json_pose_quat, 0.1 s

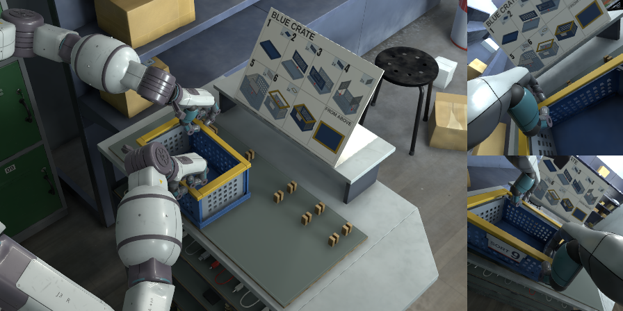R 619 -79 136, 6 4 -100, 99 16 7, 3, tips 24 41 133, 27 74 135, 9 55 80. L 762 116 144, 6 4 -100, -98 -16 -7, 4, tips 24 -39 133, 27 -72 135, 9 -55 82. Base. Camera 150 -1083 1361, 37 61 -70, 86 -52 0
{"right": {"position": [0.619, -0.079, 0.136], "rotation": [0.011, 0.649, 0.760, 0.035], "gripper": 0.003, "thumb": [0.024, 0.041, 0.133], "index": [0.027, 0.074, 0.135], "middle": [0.009, 0.055, 0.080]}, "left": {"position": [0.762, 0.116, 0.144], "rotation": [0.036, -0.762, 0.646, -0.008], "gripper": 0.004, "thumb": [0.024, -0.039, 0.133], "index": [0.027, -0.072, 0.135], "middle": [0.009, -0.055, 0.082]}, "base": [0.000, 0.000, 0.000]}

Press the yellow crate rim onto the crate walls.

{"right": {"position": [0.620, -0.079, 0.131], "rotation": [0.004, 0.649, 0.760, 0.038], "gripper": 0.000, "thumb": [0.024, 0.043, 0.131], "index": [0.027, 0.071, 0.134], "middle": [0.009, 0.055, 0.081]}, "left": {"position": [0.763, 0.117, 0.140], "rotation": [0.039, -0.762, 0.647, -0.001], "gripper": 0.000, "thumb": [0.024, -0.042, 0.132], "index": [0.027, -0.069, 0.134], "middle": [0.009, -0.054, 0.082]}}
